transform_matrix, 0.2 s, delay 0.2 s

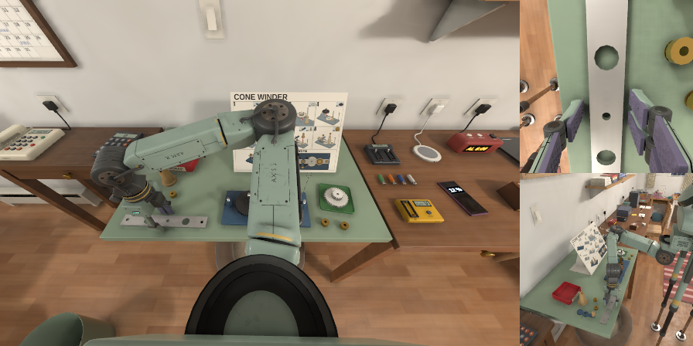R 486 319 21, 0 0 -100, 100 -2 0, 51. Base. Head 1 49. Camera 234 1 542, 66 1 -75, 1 -100 0
matrix: 0.018 1.000 -0.002 0.486 1.000 -0.018 -0.001 0.319 -0.001 -0.002 -1.000 0.021; gripper: 0.051
base: 0.000 0.000 0.000
head: 0.015 0.854

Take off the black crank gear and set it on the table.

matrix: 0.018 1.000 0.000 0.496 1.000 -0.018 0.000 0.269 0.000 0.000 -1.000 0.074; gripper: 0.045
head: 0.013 0.854
